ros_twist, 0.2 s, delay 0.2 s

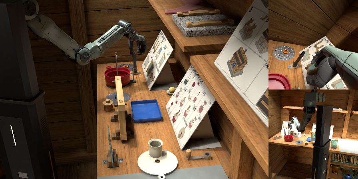R 733 -339 195, 10 0 -100, 94 -34 9, 45, tips 19 24 148, 27 88 150, 6 88 150, -16 89 146. Base. Camera -1259 -905 954, 86 26 -44, 26 -96 -4

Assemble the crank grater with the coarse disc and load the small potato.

twist: {linear: {x: 0.147, y: 0.086, z: 0.014}, angular: {x: 0.06, y: 0.17, z: -0.28}}
gripper: {position: 0.046}
thumb: {thumb_x: 0.000, thumb_y: 0.000, thumb_z: 0.000}
index: {index_x: 0.000, index_y: 0.000, index_z: 0.000}
middle: {middle_x: 0.000, middle_y: 0.000, middle_z: 0.000}
ring: {ring_x: 0.000, ring_y: 0.000, ring_z: 0.000}
cmd_vel: {linear: {x: 0.000, y: 0.000}, angular: {z: 0.00}}
